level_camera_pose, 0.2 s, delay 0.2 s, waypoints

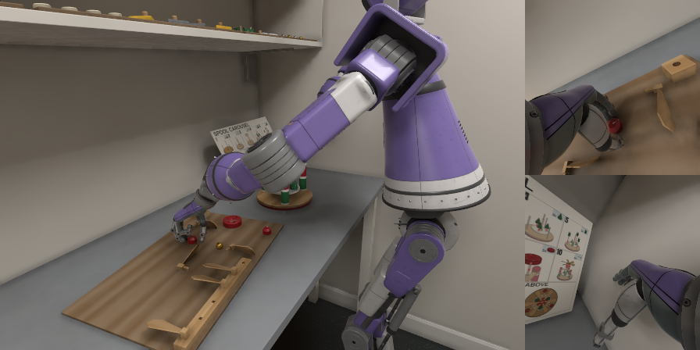R 184 329 1429, -5 91 42, -12 -42 90, 96, tips 15 -12 123, 21 106 124, 4 106 125, -13 107 122. L -231 474 809, 1 100 0, 99 -1 -16, 39, tips 15 -20 124, 24 -74 125, 6 -74 125, -10 -40 67. Base. Camera 501, -1 33 94, 100 4 0
R546582607495591542488458590096t500500500i500500500m500500500r500500500 L442619452501600500599499484039t500500500i500500500m500500500r500500500 B500500500

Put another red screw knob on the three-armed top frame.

L442619452500600501599500484033t500495500i500504500m500504500
